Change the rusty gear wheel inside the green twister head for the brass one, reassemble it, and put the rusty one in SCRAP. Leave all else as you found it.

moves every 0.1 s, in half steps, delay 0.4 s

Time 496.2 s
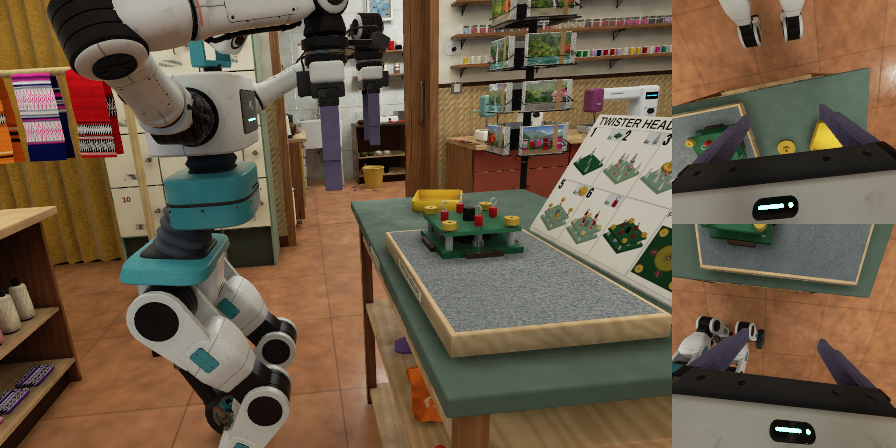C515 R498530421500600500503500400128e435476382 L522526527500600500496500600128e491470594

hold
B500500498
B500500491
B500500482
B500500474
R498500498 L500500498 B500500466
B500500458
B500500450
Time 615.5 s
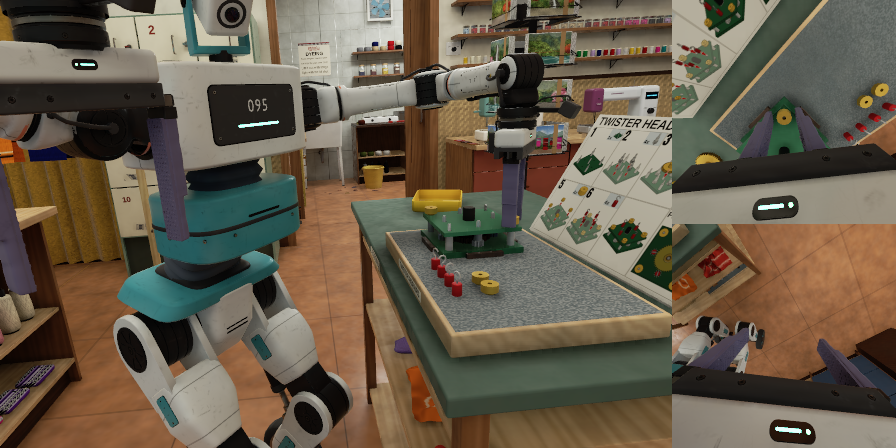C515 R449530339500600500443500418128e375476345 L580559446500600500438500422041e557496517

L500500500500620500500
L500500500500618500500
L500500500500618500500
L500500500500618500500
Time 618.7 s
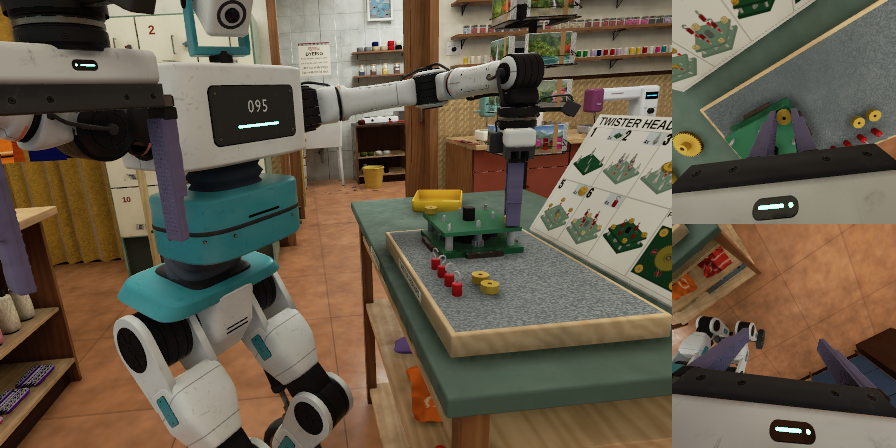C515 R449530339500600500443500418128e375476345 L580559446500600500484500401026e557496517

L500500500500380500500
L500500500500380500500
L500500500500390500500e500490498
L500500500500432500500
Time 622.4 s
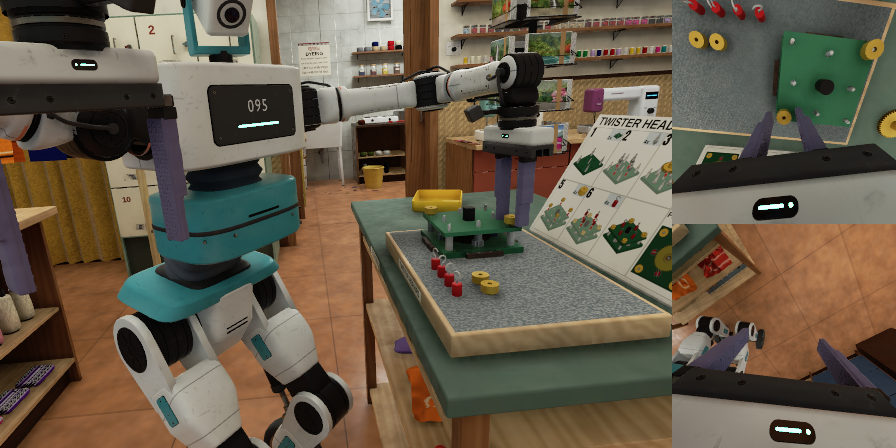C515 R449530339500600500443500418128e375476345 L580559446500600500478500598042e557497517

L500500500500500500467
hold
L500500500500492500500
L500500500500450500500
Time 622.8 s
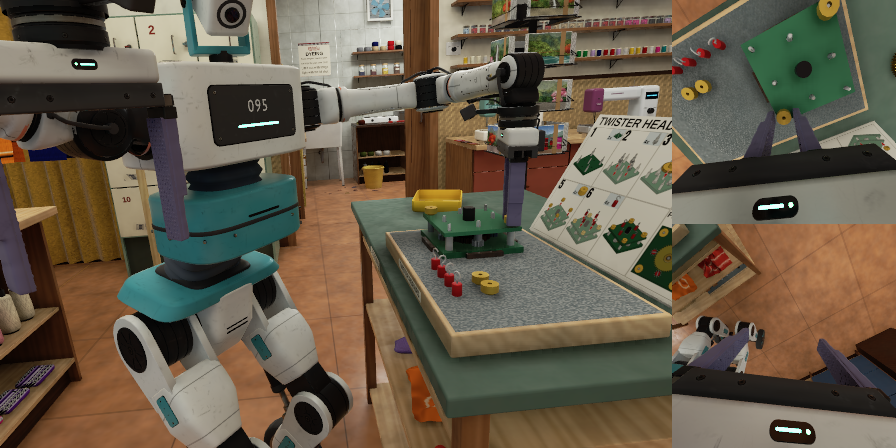C515 R449530339500600500443500418128e375476345 L580559446500600500520500598033e557498517

L500500500500404500500
L500500500500384500500e500494498
L500500500500382500500
L500500500500382500500
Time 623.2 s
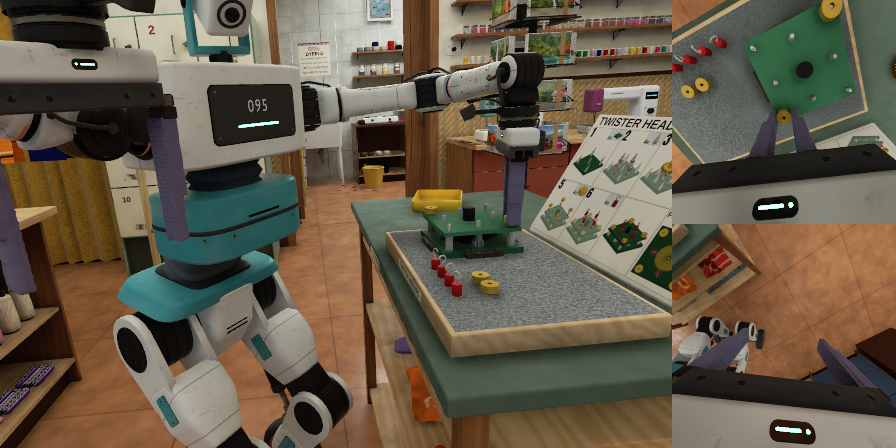C515 R449530339500600500443500418128e375476345 L580559446500600500513500599025e557498517

L500500500500382500500
L500500500500382500500
L500500500500380500500e500494498
L500500500502380500500
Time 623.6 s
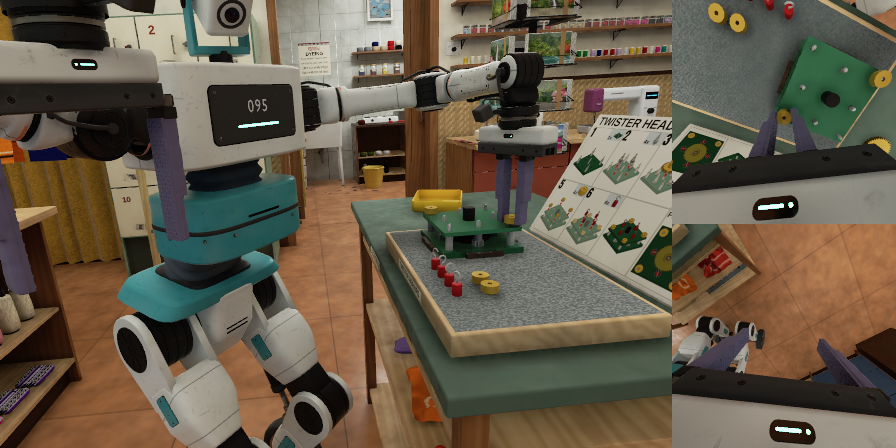C515 R449530339500600500443500418128e375476345 L580559446500600500442500581025e557497517

L500500500500382500500
L500500500500382500500
L500500500500380500500e500494498
L500500500500380500500
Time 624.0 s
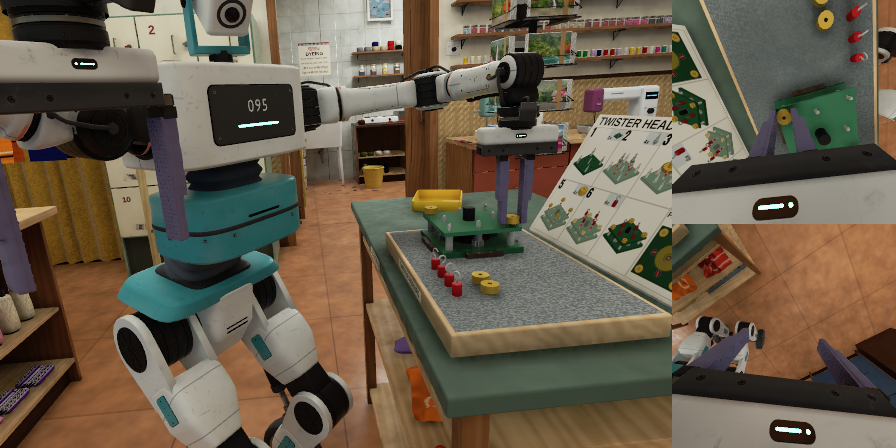C515 R449530339500600500443500418128e375476345 L580559446500600500400500494025e557497517

L500500500500382500500
L500500500500382500500
L500500500500382500500
L500500500500382500500e498490502
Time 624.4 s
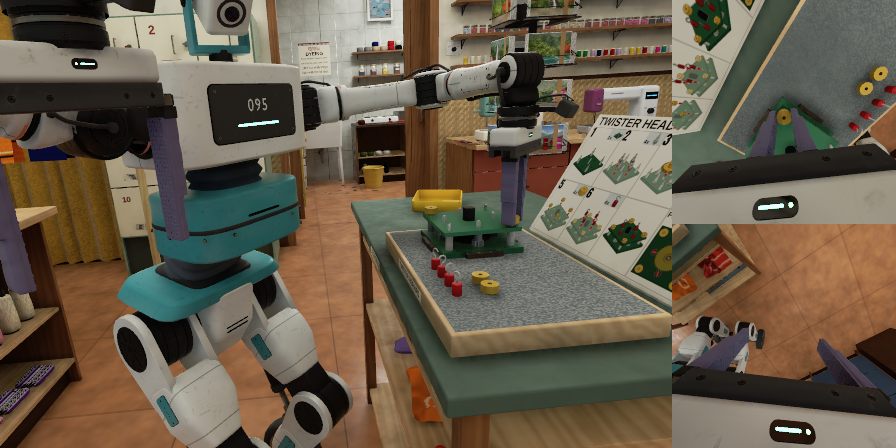C515 R449530339500600500443500418128e375476345 L580559446500600500443500418025e557496517

L500500500500380500500
L500500500500380500500
L500500500500382500500
L500500500500382500500
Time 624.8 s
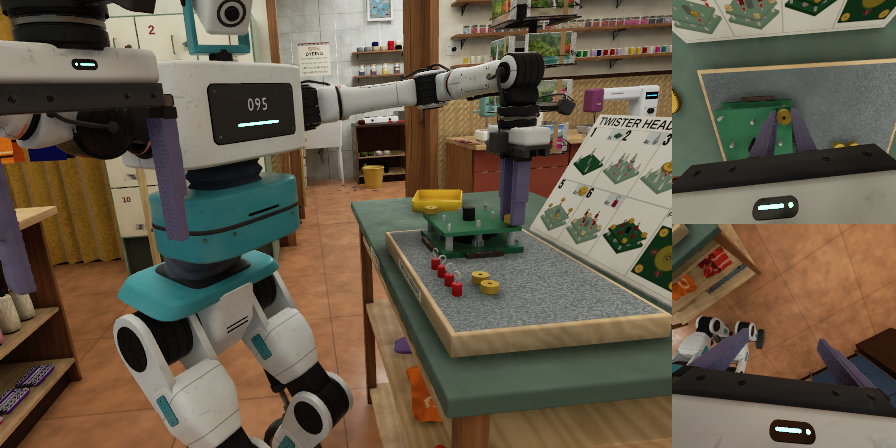C515 R449530339500600500443500418128e375476345 L580559446500600500528500404025e557496517

L500500500500388500500
L500500500500430500500
L500500500500476500500
hold
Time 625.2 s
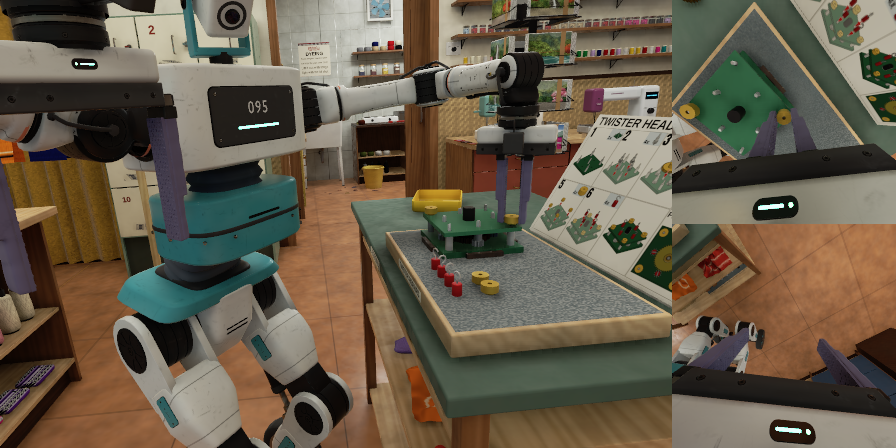C515 R449530339500600500443500418128e375477345 L580559446500600500593500462025e557495517

hold
L500500500500500500517
hold
hold
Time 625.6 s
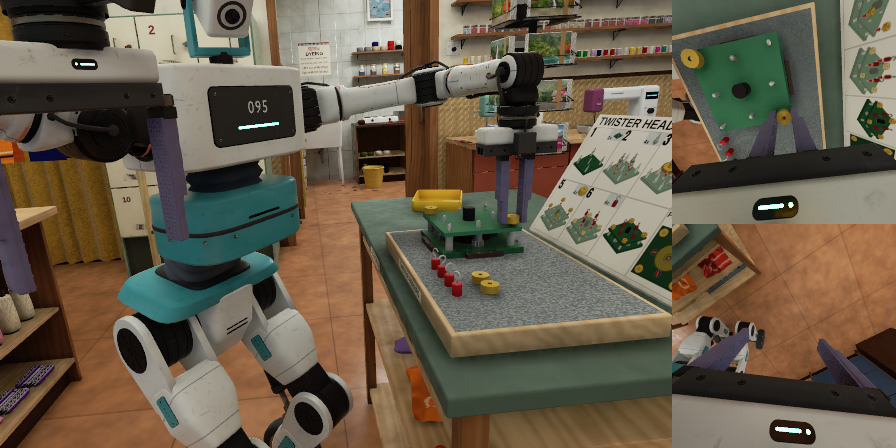C515 R449530339500600500443500418128e375477345 L580559446500600500600500504025e557494517

hold
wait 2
L500500500500528500500
L500500500500574500500
L500500500500606500500e500496500
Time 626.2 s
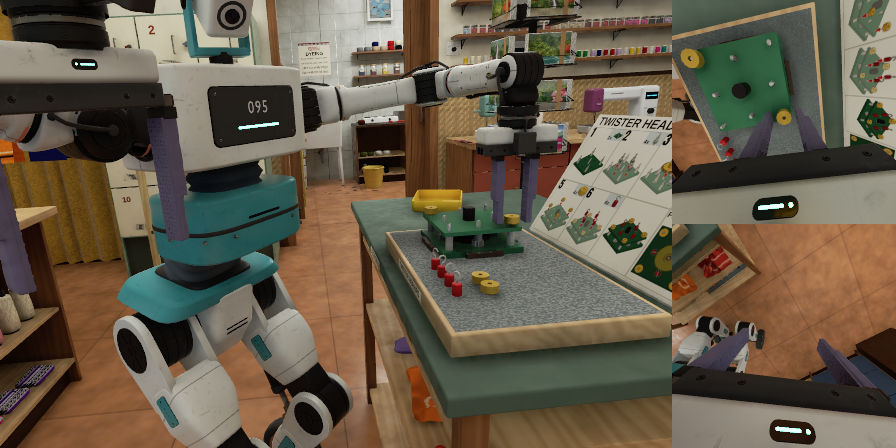C515 R449530339500600500443500418128e375477345 L580559446500600500600500504042e557494517

L500500500500618500500
L500500500500620500500
L500502500500618500500
L500500500500618500500
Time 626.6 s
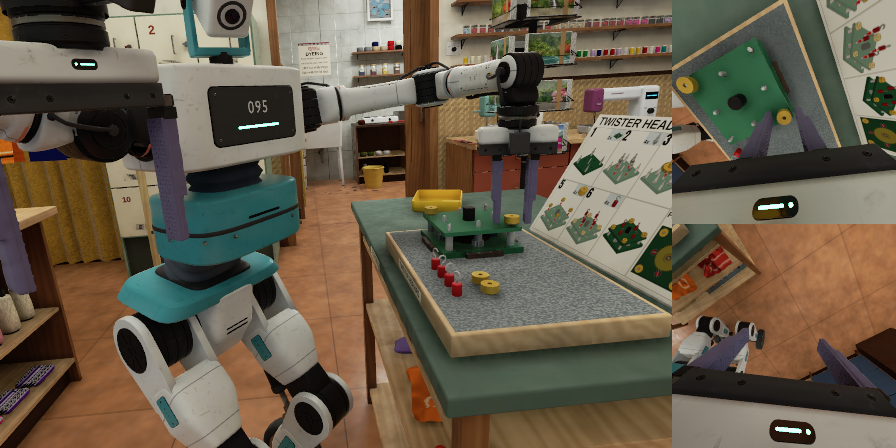C515 R449530339500600500443500418128e375477345 L580559446500600500595500468042e557495517

L500500500500620500500
L500500500500620500500
L500500500500618500500
L500500500500618500500e500498500
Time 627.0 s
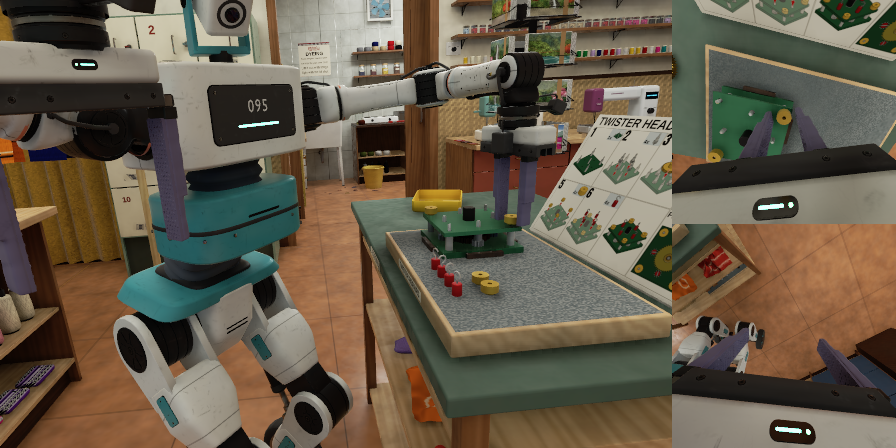C515 R449530339500600500443500418128e375476345 L580559446500600500534500406042e557495517

L500500500500618500500
L500500500500618500500
L500500500500618500500
L500500500500620502500
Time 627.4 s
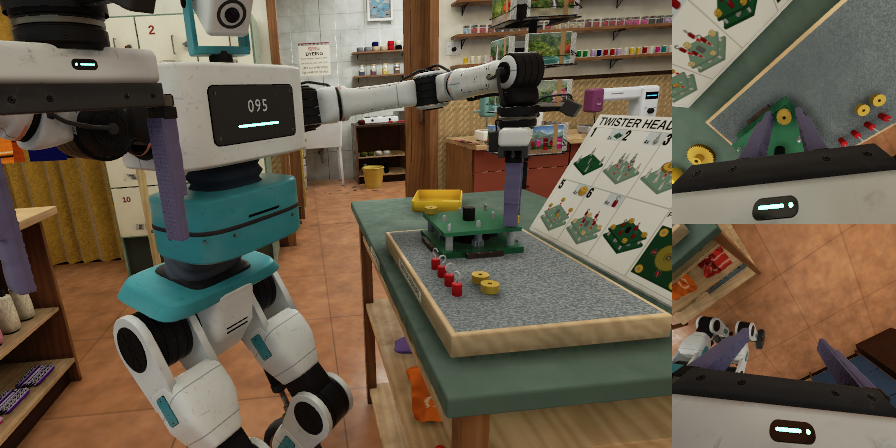C515 R449530339500600500443500418128e375476345 L580559446500600500447500415042e557496517

L500500500500620502500
L500500500500618500500e500498498
L500500500500618500500
L500500500500618500500
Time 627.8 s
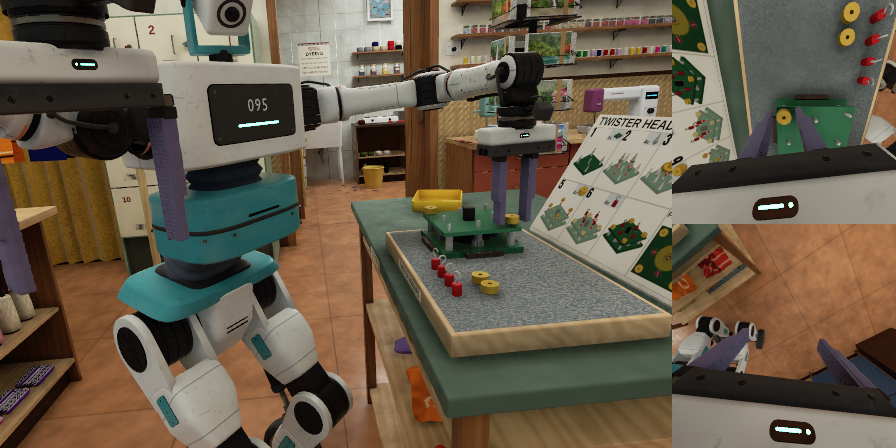C515 R449530339500600500443500418128e375476345 L580559446500600500401500489042e557497517

L500500500500618500500
L500500500500618500500
L500500500500620500500
L500500500500592500460e500496500
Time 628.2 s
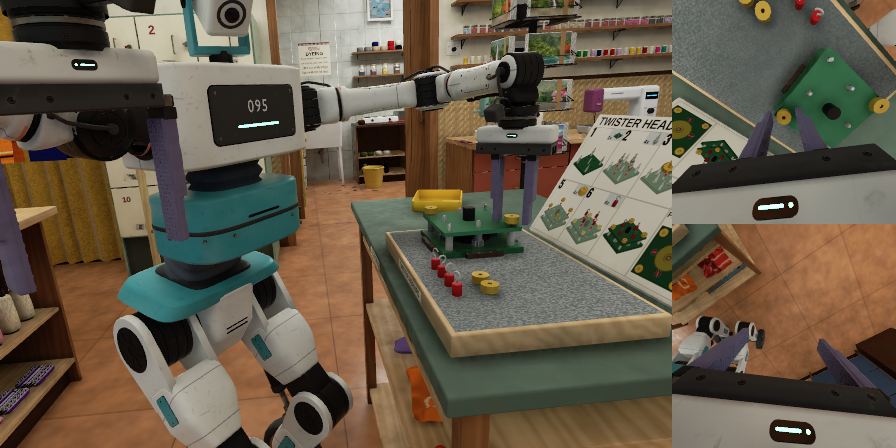C515 R449530339500600500443500418128e375476345 L580559446500600500429500571042e557497517

L500500500500544500460
L500500500500512500460
hold
hold
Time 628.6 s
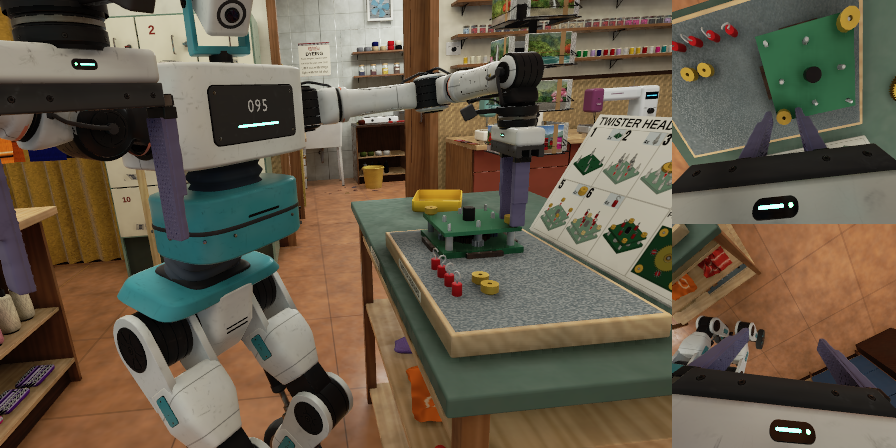C515 R449530339500600500443500418128e375476345 L580559446500600500509500600042e557498517

L502500500500498500474
hold
hold
L502500500500474500500
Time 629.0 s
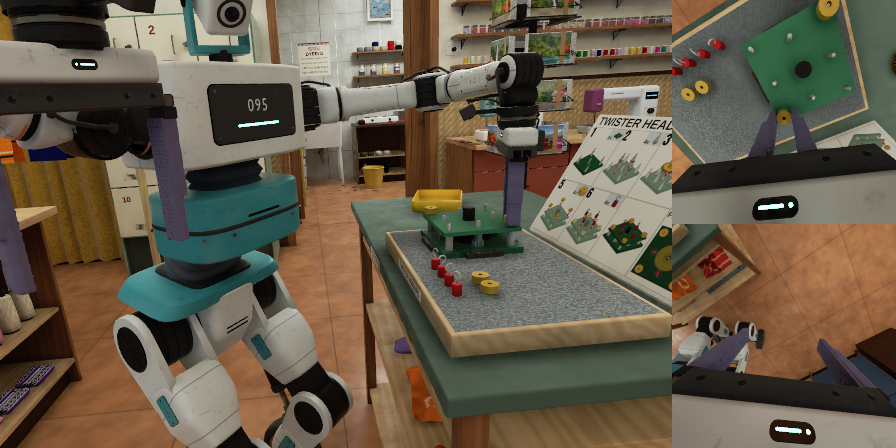C515 R449530339500600500443500418128e375476345 L580559446500600500520500598026e557498517

L502498500500426500500
L502498500500392500500
L502498500500380500500
L502498500500380500500
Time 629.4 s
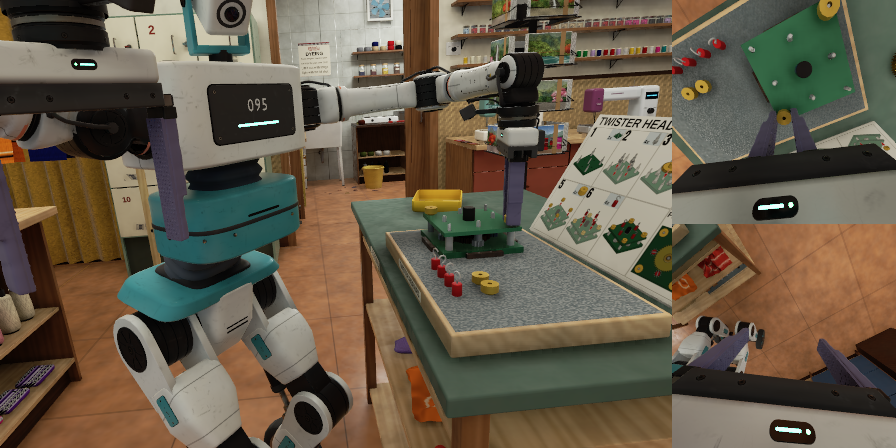C515 R449530339500600500443500418128e375476345 L580559446500600500517500598026e557498517

L502498500500380500500e500494498
L500498500500380500500
L500498500500380500500
L500498502500380500500
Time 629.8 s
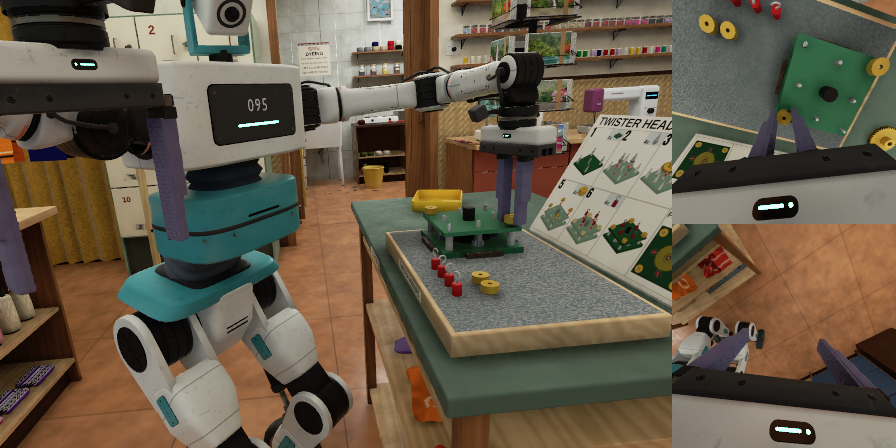C515 R449530339500600500443500418128e375476345 L580559446500600500443500582026e557498517

L500496502500380500500e500490498
L500496502500380500500
L500496500500382500500
L500496500500382500500
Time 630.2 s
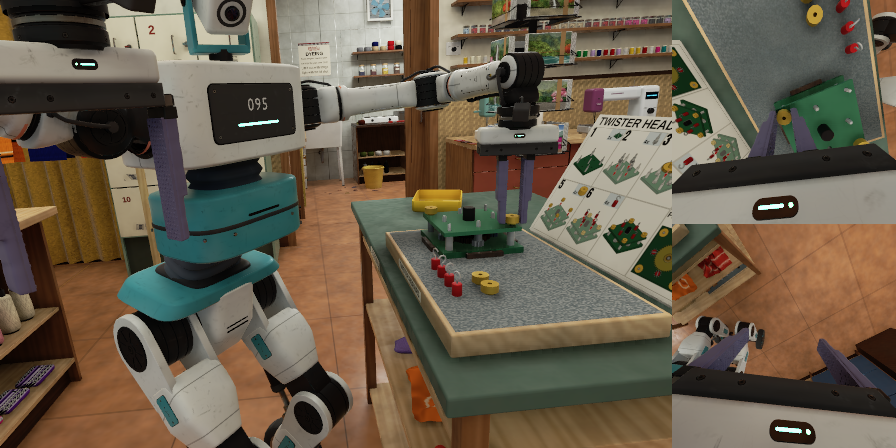C515 R449530339500600500443500418128e375476345 L580559446500600500401500517026e557497517

L500496500500380500500
L500496500500380500500
L500496500500382500500e498488500
L500496500500382500500
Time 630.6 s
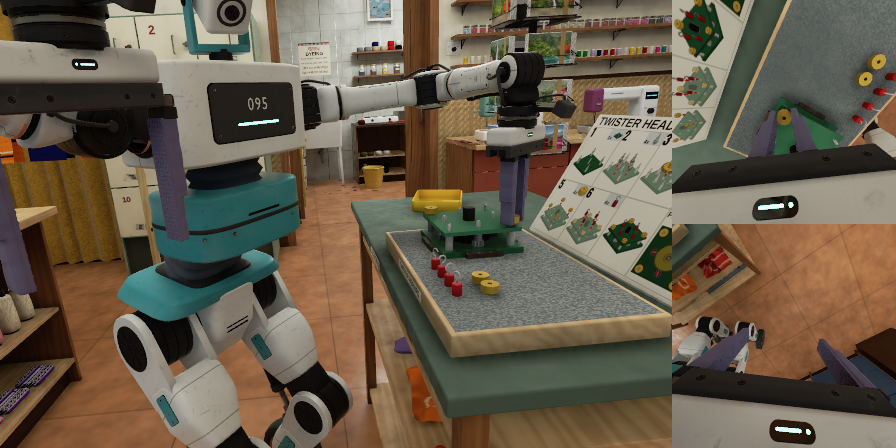C515 R449530339500600500443500418128e375476345 L581559446500600500434500425026e557496517

L500494500500382500500
L500494500500380500500
L500494500500380500500
L500494500500382500500
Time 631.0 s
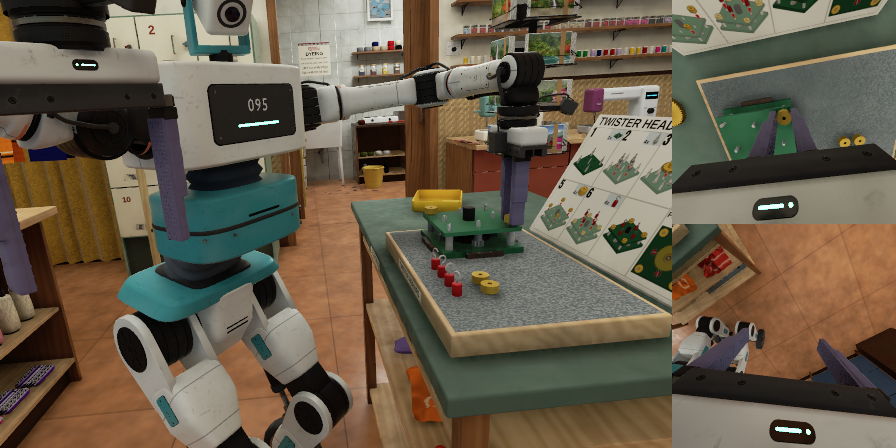C515 R449530339500600500443500418128e375476345 L581559446500600500517500402026e557495517

L500494500500382500500
L500496500500408500500
L498502500502456500500
hold
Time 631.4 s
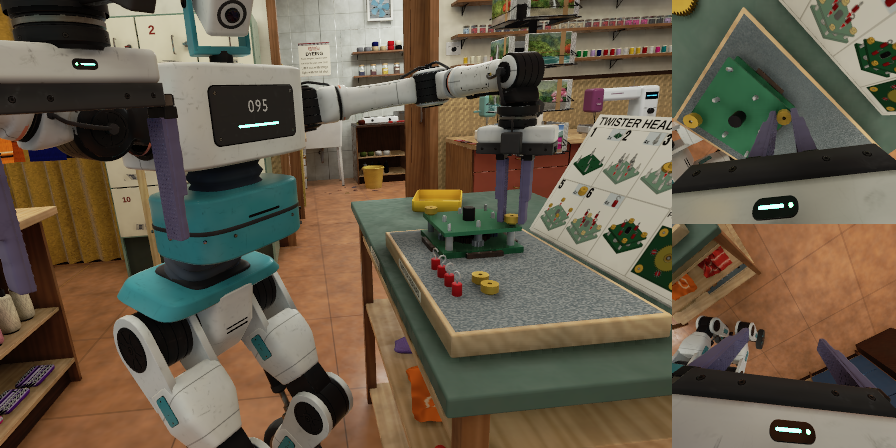C515 R449530339500600500443500418128e375476345 L580559446500600500588500453026e557495517

L500500500500498500500
hold
hold
L500494500
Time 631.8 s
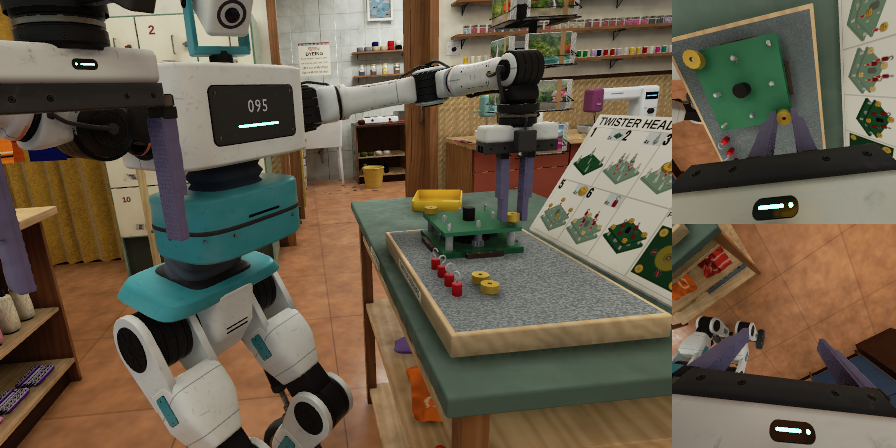C515 R449530339500600500443500418128e375476345 L580558446500600500600500504026e557494517

L500484500
L500478500
L498476500500504500500
L491470493500516500500
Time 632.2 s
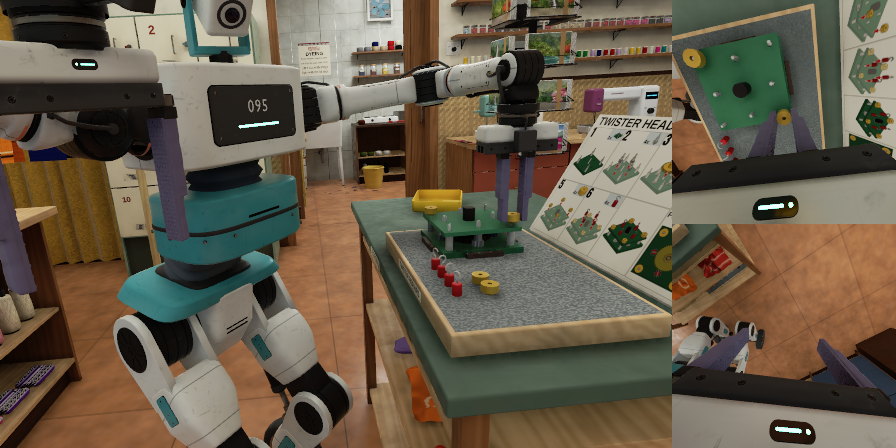C515 R449530339500600500443500418128e375476345 L580558446500600500600500504026e557494517

L482468483500536500500e498478488
L477478476500568500500
L477492474500596500500
L474502472502608500500
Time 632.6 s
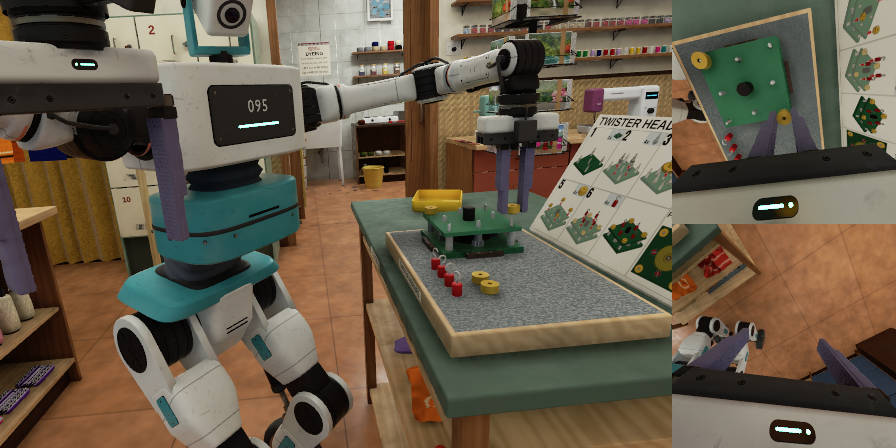C515 R449530339500600500443500418128e375476345 L580553446500600500600500502026e556493517

L470502469500610500500
L468500467500610500500
L466502467500610500500
L467502465500610500500
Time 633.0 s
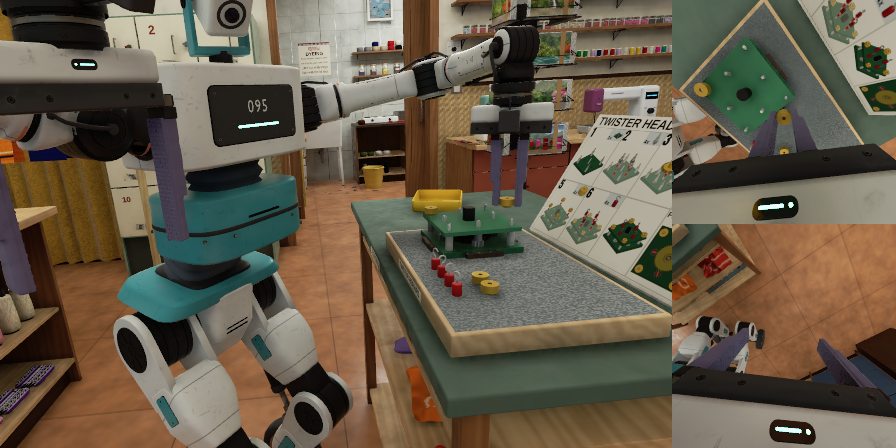C515 R449530339500600500443500418128e375476345 L575549441500600500585500447026e556490513

L468502467500610502500
L468502467500610502500
L468502467498610502500e498496471
L472504472498610500500e498496473
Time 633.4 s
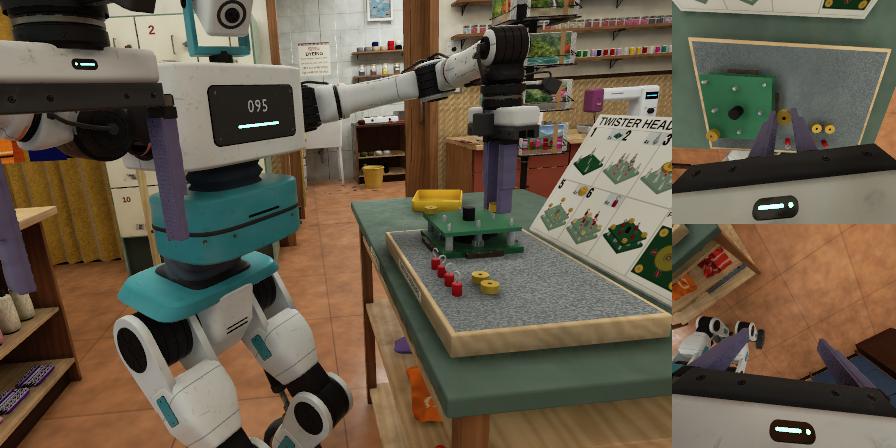C515 R449530339500600500443500418128e375476345 L568550433500600500517500402026e557491507

L475504476498610500500
L479508479500610500500
L483514481500604500500
L481538479500566500500
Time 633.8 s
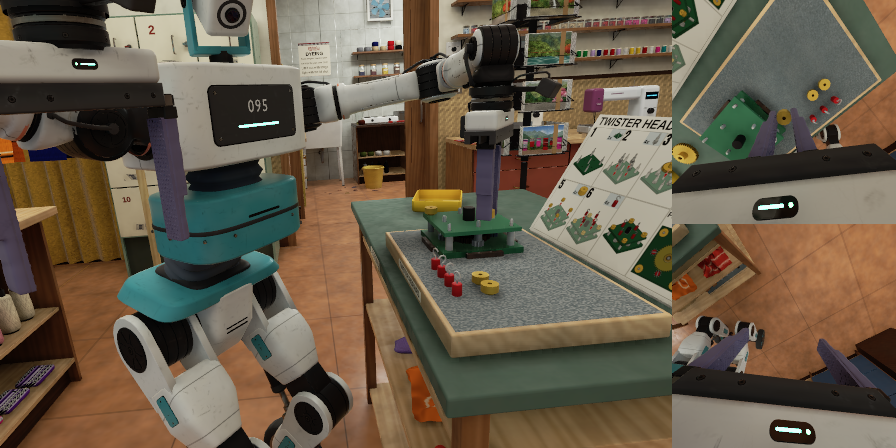C515 R449530339500600500443500418128e375476345 L561550426500600500439500421026e557492501

L479562477500524500500
L484560484
L495544495
L498522500
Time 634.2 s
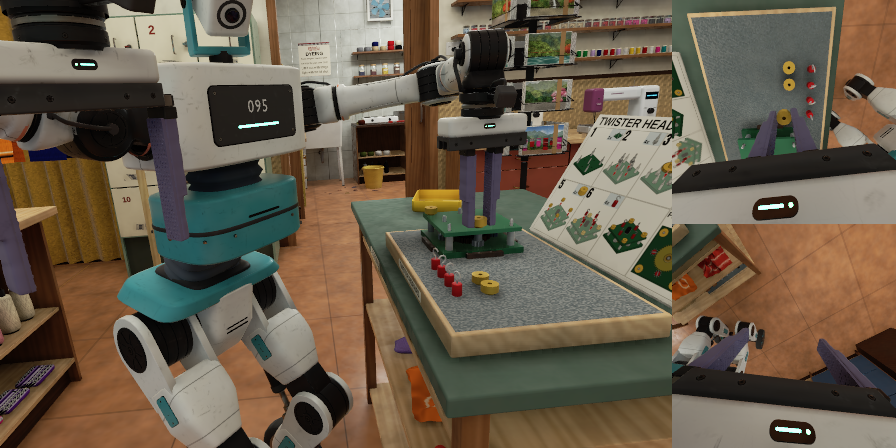C515 R449530339500600500443500418128e375476345 L557553421500600500401500487026e556493497

hold
L500500500
hold
hold
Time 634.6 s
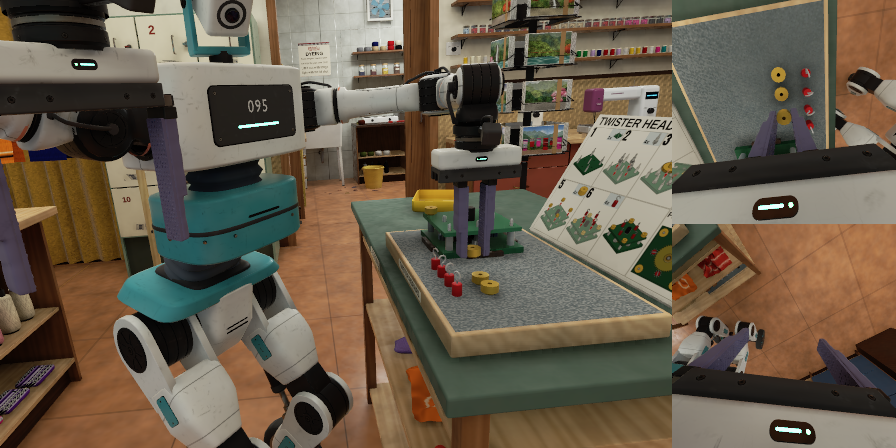C515 R449530339500600500443500418128e375476345 L554565419500600500400500491026e556499494

L500508500
L500518500
L500528500
L500530500
L500524500
L500516500500502500516
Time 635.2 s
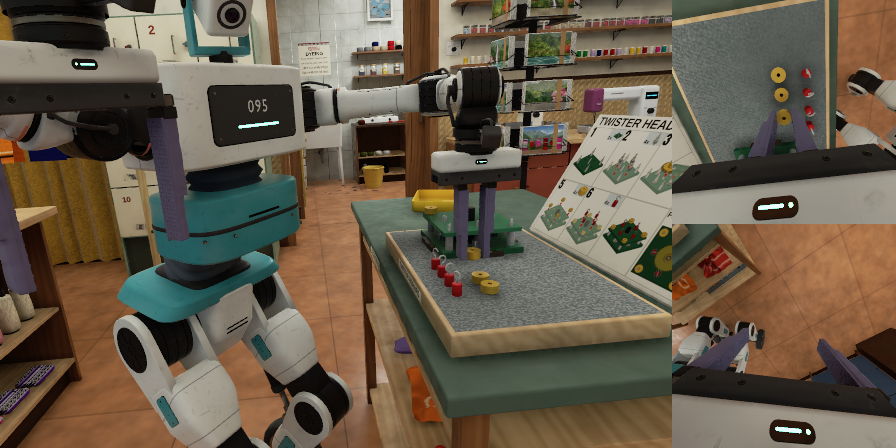C515 R449530339500600500443500418128e375476345 L554566419500600500400500491026e556500494

L500508500
hold
hold
hold
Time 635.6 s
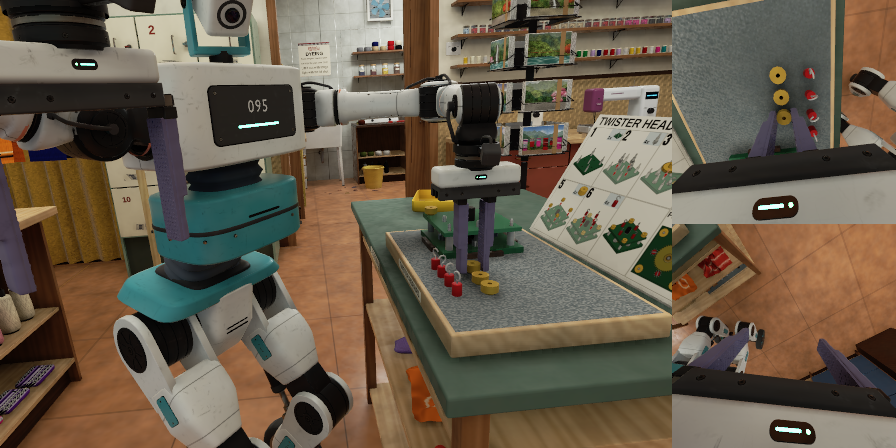C515 R449530339500600500443500418128e375476345 L554571419500600500400500491026e556503494

hold
hold
hold
L500484500
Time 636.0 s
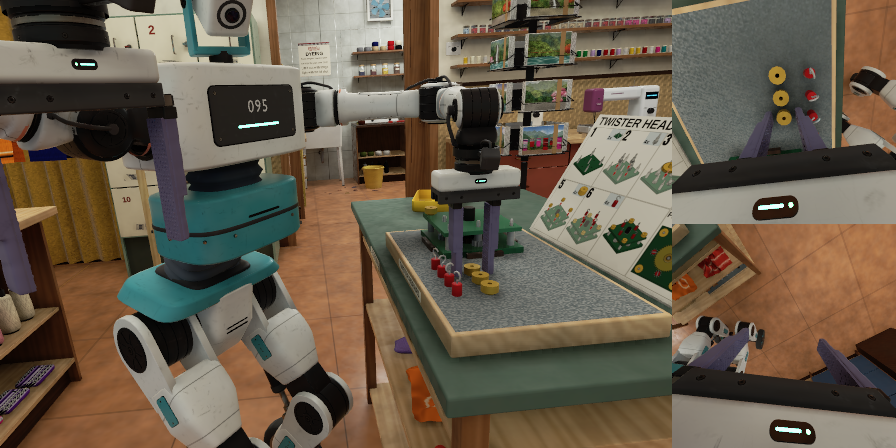C515 R449530339500600500443500418128e375476345 L554572419500600500400500492042e556503494

L500464500
L499434504
L499416510500502500500
L497426524500518500500
L496448538500540500500
L495470546502570500500
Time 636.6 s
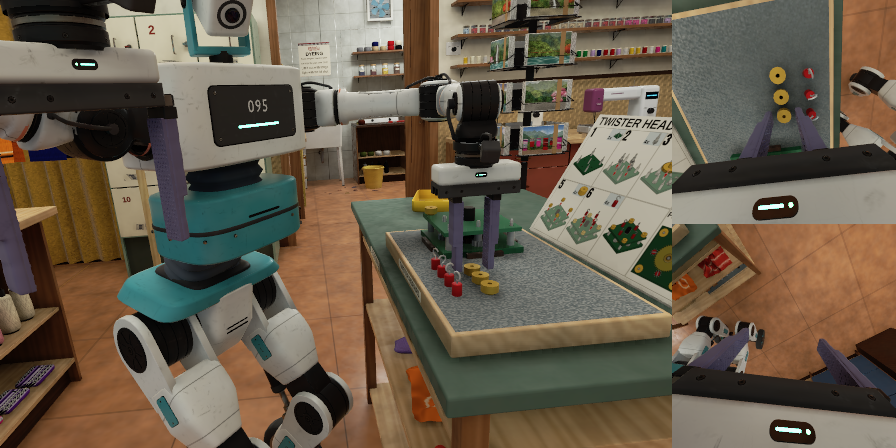C515 R449530339500600500443500418128e375476345 L554569419500600500400500492042e556502494

L495486550502594502500
L494496558502604502500e502500553
L492502566500608500500
L492502572500608500500
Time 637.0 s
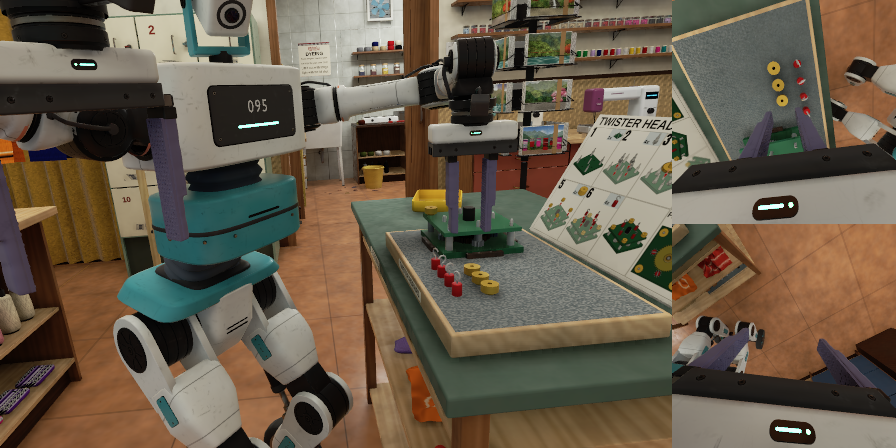C515 R449530339500600500443500418128e375476345 L554555422501600500400501502042e557495498

L492502572502608500500
L492502572502608500500
L492504572502608502500
L494502572502608502500e484508568
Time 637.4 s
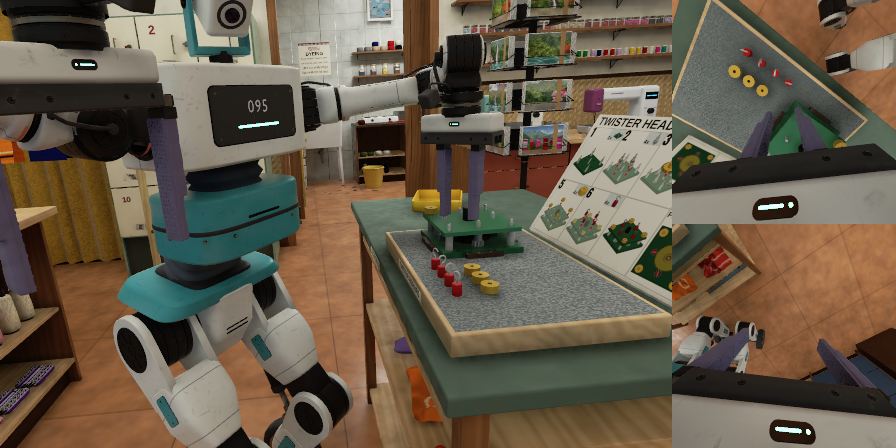C515 R449530339500600500443500418128e375476345 L552552436501600499432501574042e557495511

L492502572502608500500e480504568
L492502570502608500500e476504565
L492504568502604500500e473504563
L494502556502586500500e476508553
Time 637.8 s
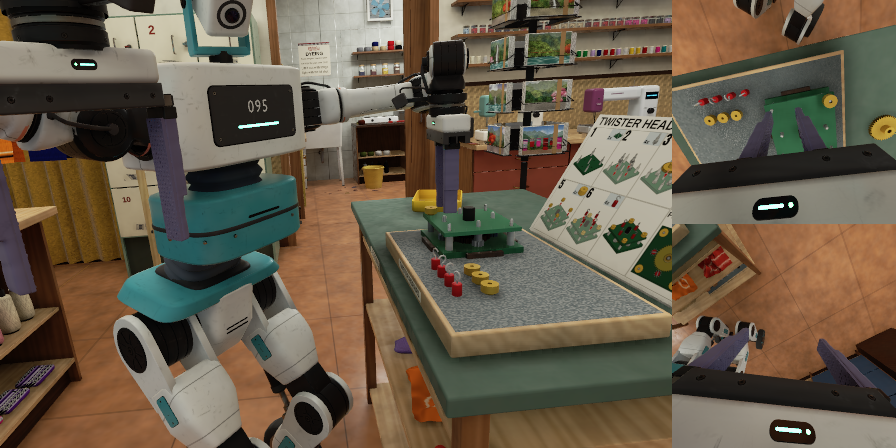C515 R449530339500600500443500418128e375476345 L550552452500600499508501600042e555498526

L494500542502562500500e480502540
L497500522502534500500e491504519
L499500506e498500502
Le500496500
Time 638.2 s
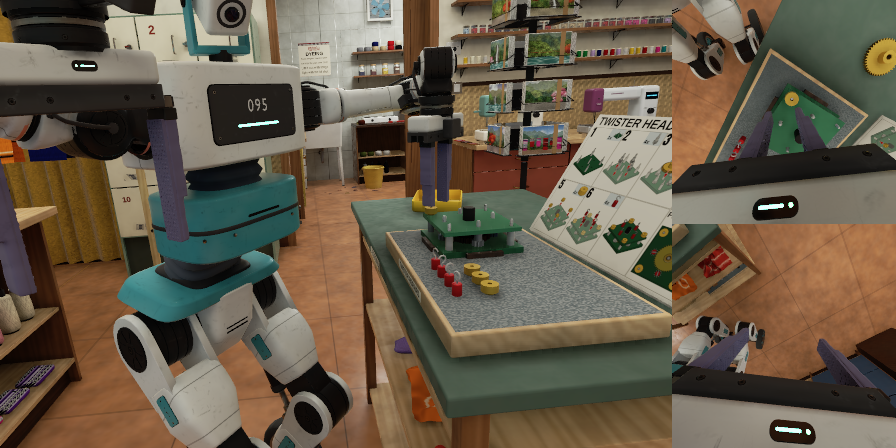C515 R449530339500600500443500418128e375476345 L549553467500600500577500563042e550499541

L500500500500500500500
hold
hold
L502516500500518500500
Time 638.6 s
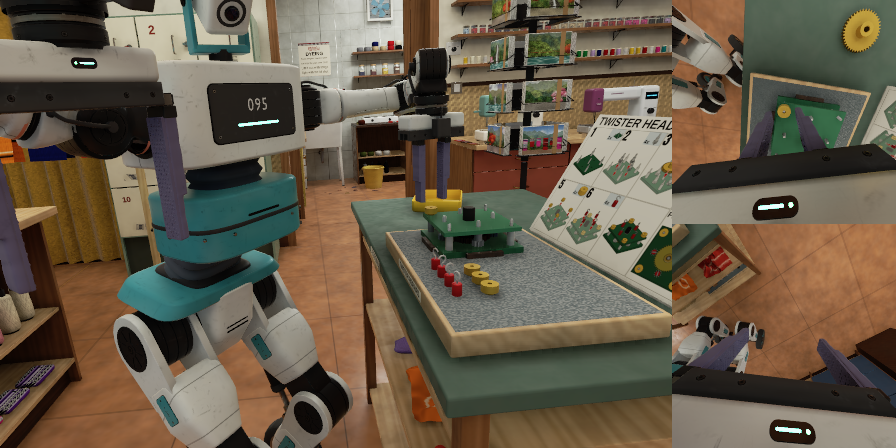C515 R449530339500600500443500418128e375476345 L548553473500600500593500538042e547500547

L502530500500534500500
L500534500500530500500
L500528500500518500460
L498516500500508500460
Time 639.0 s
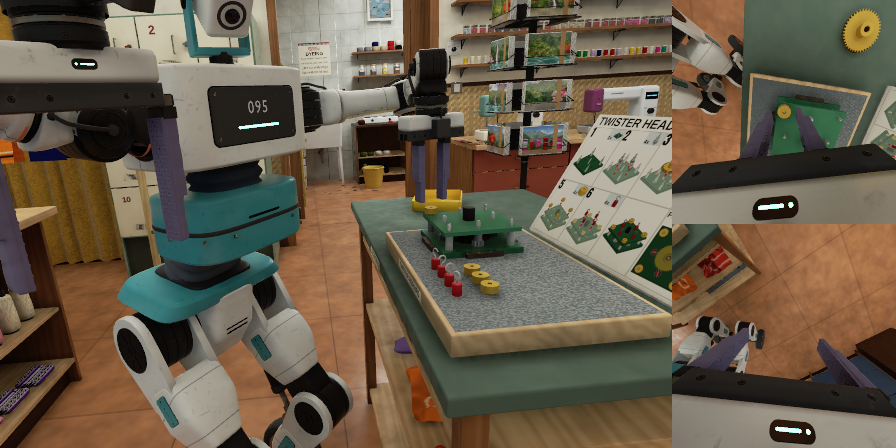C515 R449530339500600500443500418128e375477345 L548553473500600500593500538042e547500547

L500504500500502500460
hold
hold
hold
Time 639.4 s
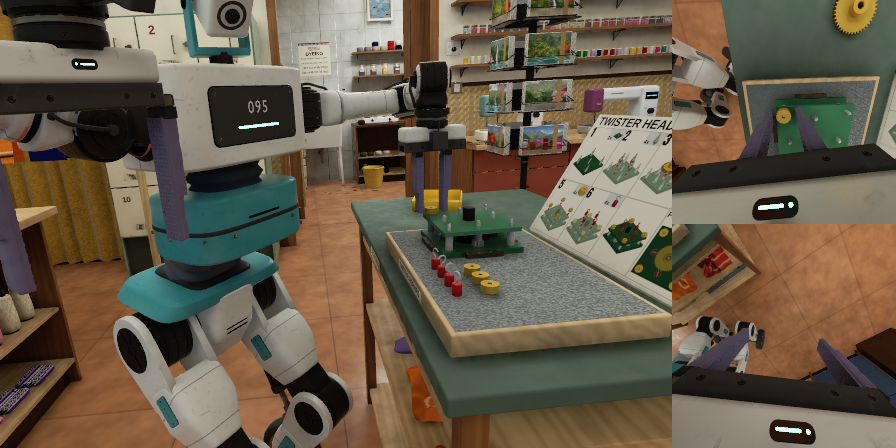C515 R449530339500600500443500418128e375477345 L548559473500600500598500518042e547502547

hold
hold
L500500500500500500474
hold
hold
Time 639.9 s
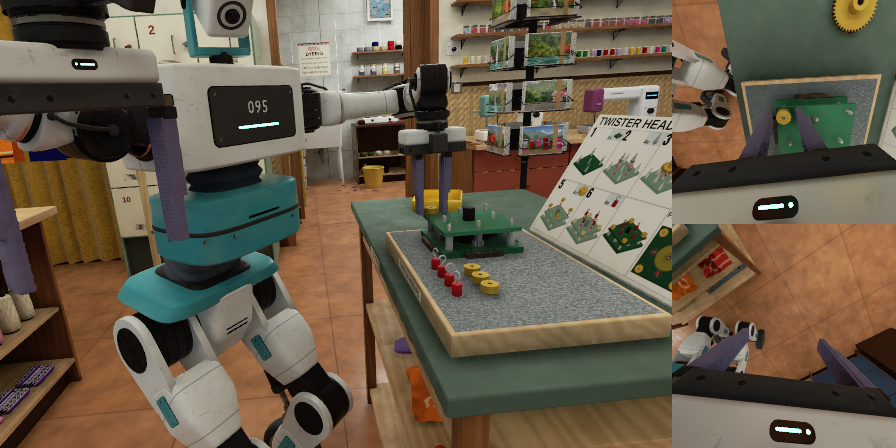C515 R449530339500600500443500418128e375477345 L548560473500600500598500517042e547502547

hold
L502500500500450500500
L502500500500400500500
L502500500500382500500
L502500500500382498500
L502500500500382498500
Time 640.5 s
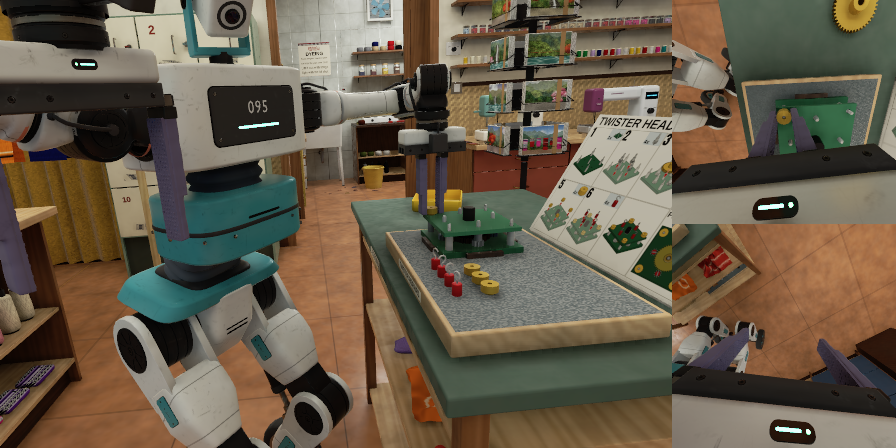C515 R449530339500600500443500418128e375477345 L548560473500600500598500522026e547502547

L502500500500380500500e498492498
L502500500500380500500
L502500500500382500500
L502500500502382500500
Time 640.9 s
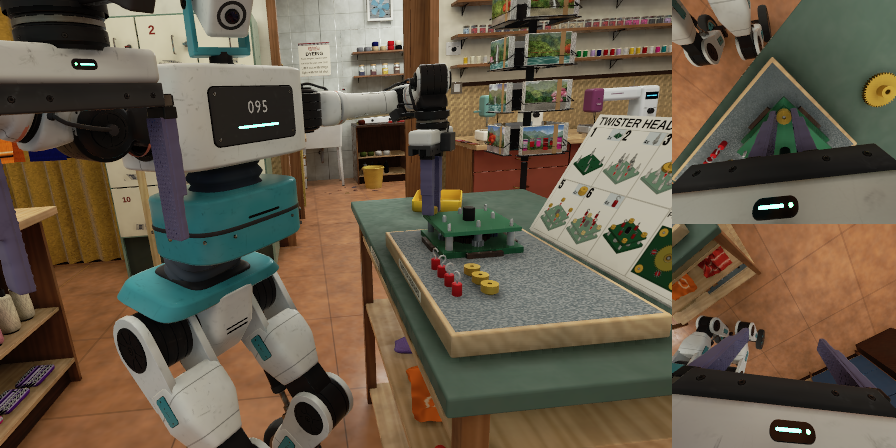C515 R449530339500600500443500418128e375477345 L548560473500600500545500589026e547503548

L500500500502380500500
L500500500500380500500e498494498
L500500500500382500500
L500500500500382500500
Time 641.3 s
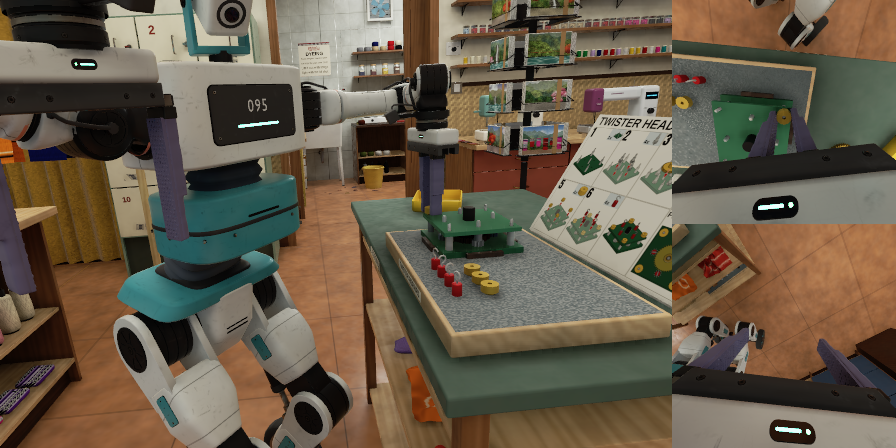C515 R449530339500600500443500418128e375476345 L548560473500600500458500591026e547502548

L500500500500382500500
L500500500502380500500
L500500500502380500500e500492500
L500500500500382500500
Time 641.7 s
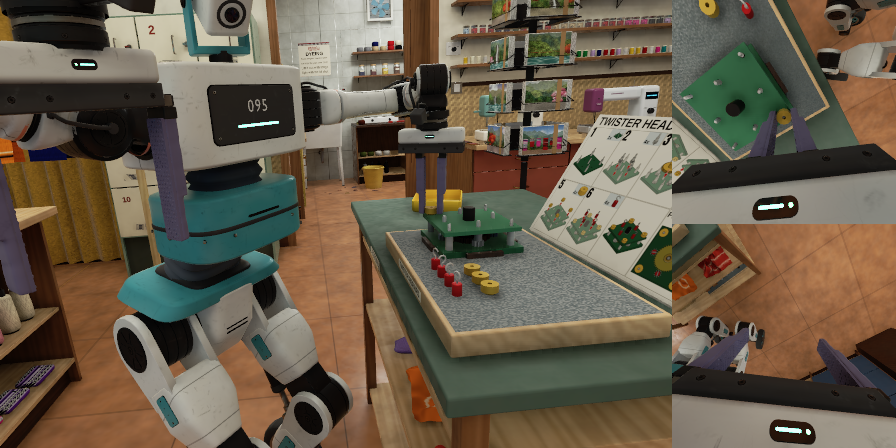C515 R449530339500600500443500418128e375476345 L548560473500600500403500524026e547501548

L500500500500382500500
L500500500500380500500
L500500500500380498500
L500500500500382500500
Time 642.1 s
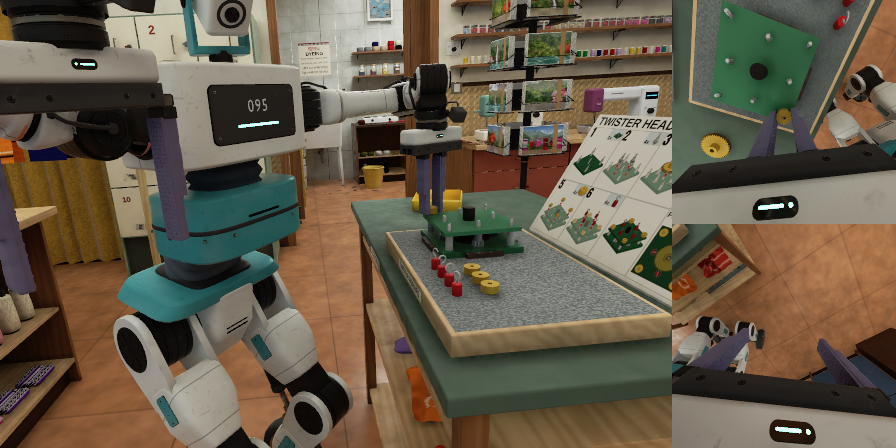C515 R449530339500600500443500418128e375476345 L548560473500600500421500439026e547501548

L502500500500382500500e501496496
L502500500502382500500
L502500500502380500500
L502500500502380500500
